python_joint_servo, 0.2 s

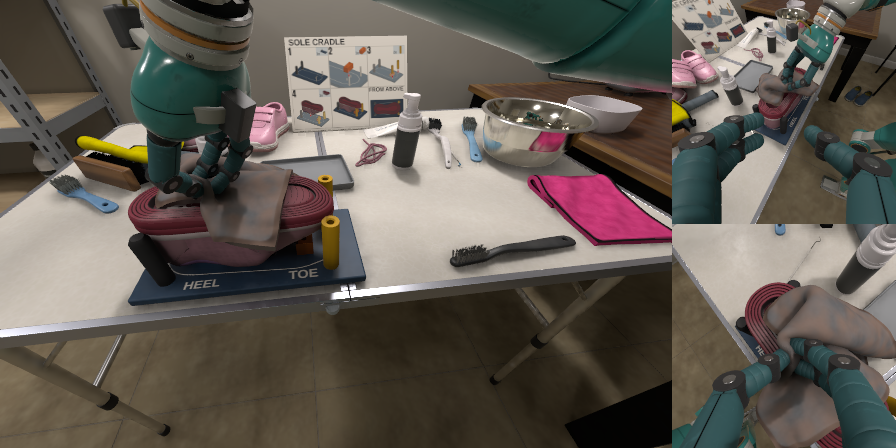R joints 73 22 -58 104 -133 81 -61, 438 115 143, 26 39 -88, 83 -55 0, 0, tips 0 -1 145, 12 11 150, -12 16 143. L joints -5 62 33 125 -69 71 -135, 360 309 274, 37 -73 -58, -89 -45 -1, 40, tips 0 29 146, 12 -28 147, -12 -28 146. Torso joints 447. Base. Head -6 41. Camera 189 -9 296, 75 -8 -66, -10 -99 0
right.servo_j([1.276, 0.386, -1.016, 1.821, -2.314, 1.411, -1.058])
right.gripper.move(0.000)
right.move_thumb(0.000, -0.001, 0.145)
right.move_index(0.012, 0.011, 0.150)
right.move_middle(-0.012, 0.016, 0.143)
left.servo_j([-0.088, 1.085, 0.580, 2.179, -1.196, 1.240, -2.365])
left.gripper.move(0.040)
left.move_thumb(0.000, 0.029, 0.146)
left.move_index(0.012, -0.028, 0.147)
left.move_middle(-0.012, -0.028, 0.146)
torso.move(0.447)
base.move(0.000, 0.000, 0.000)
head.move(-0.104, 0.721)

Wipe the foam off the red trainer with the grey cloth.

right.servo_j([1.313, 0.305, -1.036, 1.742, -2.330, 1.406, -1.041])
right.gripper.move(0.001)
right.move_thumb(0.000, 0.021, 0.131)
right.move_index(0.012, -0.017, 0.136)
right.move_middle(-0.012, 0.013, 0.142)
left.servo_j([-0.089, 1.084, 0.581, 2.177, -1.195, 1.241, -2.367])
left.move_thumb(0.000, 0.028, 0.146)
